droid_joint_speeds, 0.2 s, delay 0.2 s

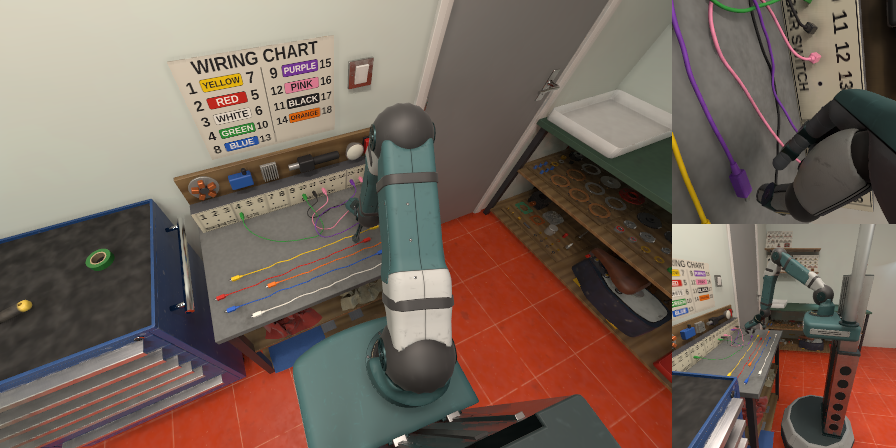R joints 14 48 120 -35 -46, 579 -143 46, 19 -50 -85, 93 36 0, 8, tips 15 31 124, 15 64 126, 6 44 74. Torso joints 705. Base. Camera 10 149 828, 57 -19 -80, -32 -95 0

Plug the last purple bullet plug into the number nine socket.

[0.04, 0.08, -0.13, 0.25, 0.41, 0.92, 0.000, 0.000, 0.000, 0.000, 0.000, 0.000, 0.000, 0.000, 0.000, 0.000, 0.000, 0.000, 0.00]
